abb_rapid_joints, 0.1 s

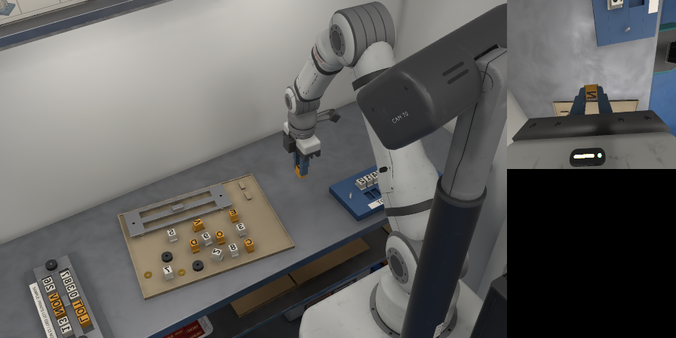R joints 9 39 109 1 33 -95, 565 -78 112, 0 1 -100, -100 8 0, 20. Torso joints 586. Base. Camera -361 558 1159, 64 -34 -68, -50 -86 -4
MoveAbsJ [8.9,38.6,108.7,0.6,32.6,-94.7], vmax, fine, tool0;
g_MoveTo 19.8;
Set_torso [586.5];
Set_base [0.0,0.0,0.0];

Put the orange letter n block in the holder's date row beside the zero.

MoveAbsJ [15.6,37.6,111.1,-0.1,31.7,-101.8], vmax, fine, tool0;
g_MoveTo 0.0;
Set_base [-0.1,0.0,0.0];
